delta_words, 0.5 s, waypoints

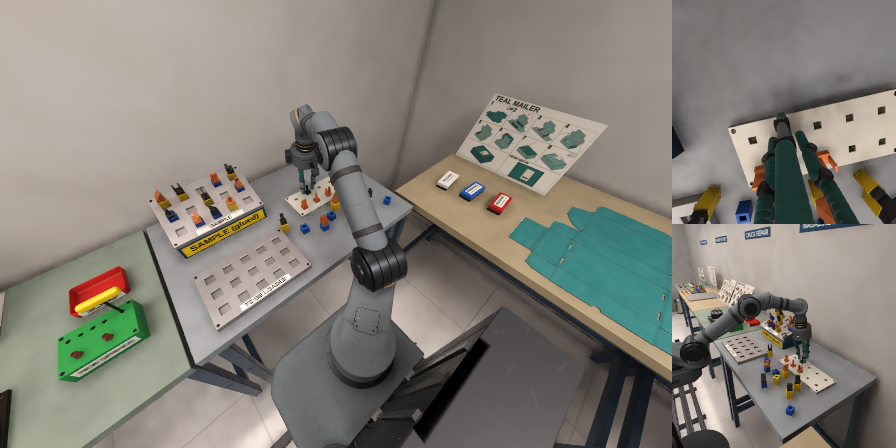R -126 608 736, -9 99 12, 34 -8 94, 37. Base. Camera 653, 0 75 66, 100 0 0

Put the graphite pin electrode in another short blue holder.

R down 12 away 2 cw 1 close 18 B500501500
